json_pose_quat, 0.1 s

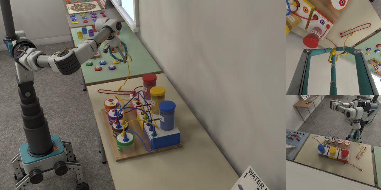R 585 -270 343, 42 16 -89, -1 99 17, 13, tips 0 -11 197, 13 7 199, -11 7 198. Base. Camera -43 -1940 1224, 34 77 -54, 91 -42 -3
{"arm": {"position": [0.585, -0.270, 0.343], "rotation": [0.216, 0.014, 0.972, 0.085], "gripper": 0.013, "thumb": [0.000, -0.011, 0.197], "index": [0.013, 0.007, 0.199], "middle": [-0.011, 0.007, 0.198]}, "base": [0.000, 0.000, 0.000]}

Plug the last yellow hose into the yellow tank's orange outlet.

{"arm": {"position": [0.608, -0.336, 0.306], "rotation": [0.226, 0.051, 0.973, 0.011], "gripper": 0.000, "thumb": [0.000, 0.004, 0.192], "index": [-0.009, -0.005, 0.189], "middle": [0.010, -0.006, 0.189]}}
